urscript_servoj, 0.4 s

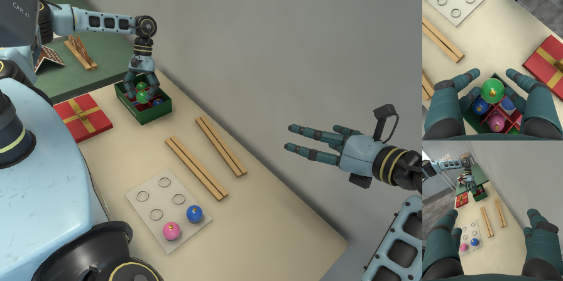R joints 52 49 -19 90 -66 88 -119, 520 -197 356, 14 88 -45, 91 -29 -30, 112, tips 19 -66 131, 19 66 131, -19 66 131, -19 -66 131. L joints 99 69 -112 83 -61 93 144, 412 371 132, -35 -33 -87, -68 73 0, 42, tips 19 29 131, 19 -28 131, -19 -29 131, -19 29 131. Torso joints 699. Base. Camera 103 -323 743, 46 48 -75, 77 -63 7
servoj([0.9030, 0.8468, -0.3391, 1.5631, -1.1564, 1.5397, -2.0687]) # right
rq_move(0) # right
set_thumb([0.019, -0.066, 0.131]) # right
set_index([0.019, 0.066, 0.131]) # right
set_middle([-0.019, 0.066, 0.131]) # right
set_ring([-0.019, -0.066, 0.131]) # right
servoj([1.7234, 1.2059, -1.9603, 1.4524, -1.0710, 1.6255, 2.5047]) # left
rq_move(160) # left
set_thumb([0.019, 0.029, 0.131]) # left
set_index([0.019, -0.028, 0.131]) # left
set_middle([-0.019, -0.029, 0.131]) # left
set_ring([-0.019, 0.029, 0.131]) # left
set_torso([0.699])
set_base([0.000, 0.000, 0.0000])

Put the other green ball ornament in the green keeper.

servoj([1.6961, 1.2019, -1.9663, 1.3939, -1.0757, 1.6107, 2.4763]) # left
rq_move(161) # left
set_middle([-0.019, -0.022, 0.129]) # left
set_ring([-0.019, 0.021, 0.130]) # left
set_base([0.000, 0.000, -0.0001])
